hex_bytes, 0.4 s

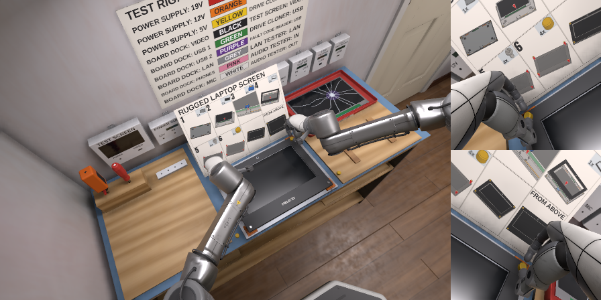R 182 884 592, 0 100 0, -46 0 89, 6, tips 17 35 122, 18 66 123, 7 48 68, -11 47 60. L -108 884 436, 0 100 0, 47 0 -88, 6, tips 17 -36 122, 18 -67 123, 7 -49 68, -11 -46 60. Base. Camera 1726, -9 85 53, 99 10 0

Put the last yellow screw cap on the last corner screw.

7F67F16ED800800800E077FA7ED80D7FF8198068007F88698017EC85F7FC8096EA800800800E067FF81D8008007EA80080081187280181E876800800800
